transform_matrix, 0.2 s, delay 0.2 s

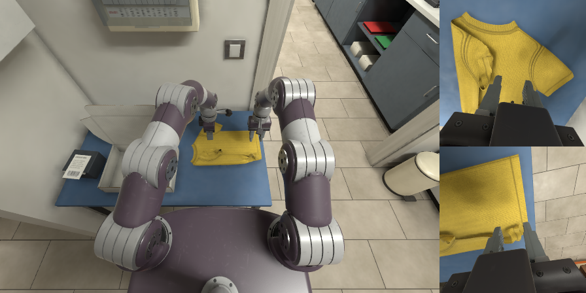R 525 -174 83, -14 0 -99, 0 -100 0, 37. L 550 47 84, 0 0 -100, 100 1 0, 39. Base. Head 0 58. Camera 14 0 829, 53 0 -85, 0 -100 0
right matrix: 0.991 -0.002 -0.137 0.525 -0.002 -1.000 0.001 -0.174 -0.137 -0.001 -0.991 0.083; gripper: 0.037
left matrix: -0.013 1.000 0.003 0.550 1.000 0.013 -0.001 0.047 -0.001 0.003 -1.000 0.084; gripper: 0.039
base: 0.000 0.000 0.000
head: 0.000 1.012

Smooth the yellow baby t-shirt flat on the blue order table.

right matrix: 0.991 -0.002 -0.137 0.524 -0.002 -1.000 0.002 -0.174 -0.137 -0.001 -0.991 0.083
left matrix: -0.013 1.000 0.002 0.550 1.000 0.013 -0.001 0.046 -0.001 0.002 -1.000 0.084
base: 0.016 0.002 0.000
